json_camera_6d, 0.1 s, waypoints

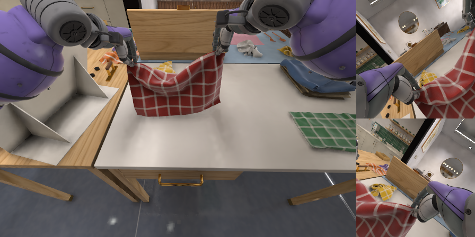R 118 -199 404, -3 36 93, -10 -93 35, 0, tips 16 44 122, 22 57 125, 4 54 124, -12 52 122. L -147 -178 438, 5 41 91, -18 90 -40, 0, tips 15 -43 122, 21 -56 125, 4 -55 124, -12 -52 122. Base. Head 0 50. Camera 1250, 0 -64 -77
{"right": {"position": [0.118, -0.199, 0.404], "rotation": [-0.994, 0.085, -0.069, -0.104, -0.930, 0.353], "gripper": 0.000, "thumb": [0.016, 0.044, 0.122], "index": [0.022, 0.057, 0.125], "middle": [0.004, 0.054, 0.124], "ring": [-0.012, 0.052, 0.122]}, "left": {"position": [-0.147, -0.178, 0.438], "rotation": [0.982, 0.147, -0.123, -0.184, 0.899, -0.397], "gripper": 0.000, "thumb": [0.015, -0.043, 0.122], "index": [0.021, -0.056, 0.125], "middle": [0.004, -0.055, 0.124], "ring": [-0.012, -0.052, 0.122]}, "base": [0.000, 0.000, 0.000], "head": [-0.002, 0.872]}

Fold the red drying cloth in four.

{"right": {"position": [0.113, -0.201, 0.396], "rotation": [-0.996, 0.069, -0.054, -0.084, -0.937, 0.338], "gripper": 0.000, "thumb": [0.017, 0.053, 0.118], "index": [0.021, 0.048, 0.122], "middle": [0.004, 0.052, 0.123], "ring": [-0.012, 0.052, 0.122]}, "left": {"position": [-0.166, -0.188, 0.416], "rotation": [0.991, 0.102, -0.083, -0.125, 0.922, -0.367], "gripper": 0.000, "thumb": [0.016, -0.051, 0.119], "index": [0.021, -0.048, 0.122], "middle": [0.004, -0.054, 0.123], "ring": [-0.012, -0.053, 0.122]}, "base": [0.000, 0.000, 0.000], "head": [0.000, 0.869]}
